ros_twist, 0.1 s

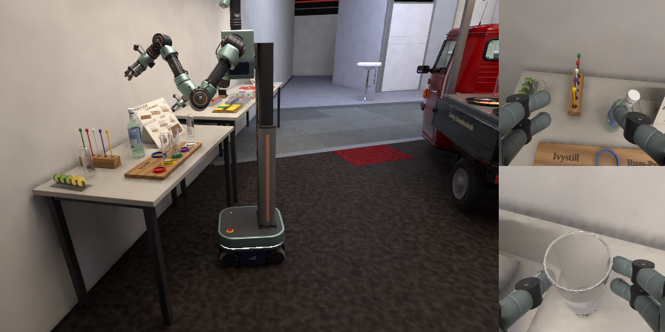R 595 -568 933, 76 9 -64, 11 -99 -1, 54, tips 0 -36 146, 12 35 147, -12 35 147. L 581 261 1296, 75 -17 -64, -23 -97 0, 58, tips 0 38 145, 12 -37 146, -12 -37 146. Base. Camera 80 1846 1430, -4 -92 -38, -100 5 -2

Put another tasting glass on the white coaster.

right_twist: {linear: {x: 0.002, y: 0.002, z: -0.006}, angular: {x: 0.00, y: 0.00, z: 0.00}}
right_gripper: {position: 0.038}
right_thumb: {thumb_x: 0.000, thumb_y: -0.015, thumb_z: 0.001}
right_index: {index_x: 0.000, index_y: 0.020, index_z: -0.004}
right_middle: {middle_x: 0.000, middle_y: 0.020, middle_z: -0.004}
left_twist: {linear: {x: -0.005, y: 0.002, z: 0.002}, angular: {x: 0.00, y: 0.00, z: 0.00}}
left_gripper: {position: 0.058}
left_thumb: {thumb_x: 0.000, thumb_y: 0.000, thumb_z: 0.000}
left_index: {index_x: 0.000, index_y: 0.000, index_z: 0.000}
left_middle: {middle_x: 0.000, middle_y: 0.000, middle_z: 0.000}
cmd_vel: {linear: {x: 0.000, y: 0.000}, angular: {z: 0.00}}
